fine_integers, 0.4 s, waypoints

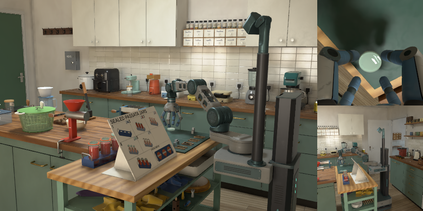R 663 -295 52, 0 0 -100, 98 19 0, 66, tips 0 -42 157, 43 0 158, 0 43 158, -43 0 158. Base. Camera -428 1701 578, 51 -85 -17, -86 -51 1
66260,-29531,5242,19938,24226,-16,6593,0,-4224,15720,4276,0,15751,0,4269,15778,-4253,0,15777,0,0,0

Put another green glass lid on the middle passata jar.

66243,-29546,2548,19932,24220,-14,6603,0,-4198,15711,4288,0,15749,0,4281,15775,-4297,0,15770,3,0,-3
